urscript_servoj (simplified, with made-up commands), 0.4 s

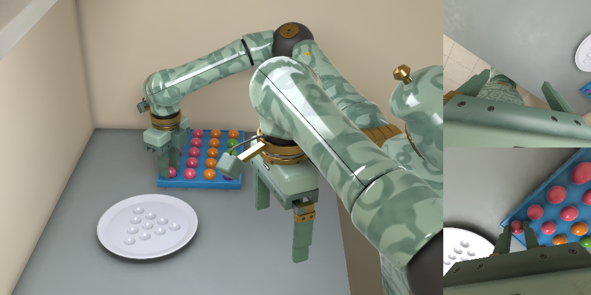R joints 22 111 -25 89 137 -83 69, 419 -612 35, 0 0 -100, -82 -57 0, 26. L joints 149 1 -86 83 -92 121 -135, 407 -66 282, 0 0 -100, 0 -100 0, 110. Torso joints 152. Base. Camera 704 502 813, -30 -79 -53, -93 36 -1
right: servoj([0.3873, 1.9420, -0.4446, 1.5620, 2.3872, -1.4544, 1.2047])
right: rq_move(195)
left: servoj([2.5969, 0.0093, -1.4968, 1.4499, -1.6011, 2.1183, -2.3496])
left: rq_move(0)
set_torso([0.152])
set_base([0.000, 0.000, 0.0000])

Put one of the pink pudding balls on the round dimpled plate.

right: servoj([0.2691, 2.0896, -0.2817, 1.6070, 2.5354, -1.5000, 1.4246])
right: rq_move(202)
left: servoj([2.5966, 0.0086, -1.4977, 1.4482, -1.6013, 2.1184, -2.3511])
set_base([0.000, 0.000, 0.0002])
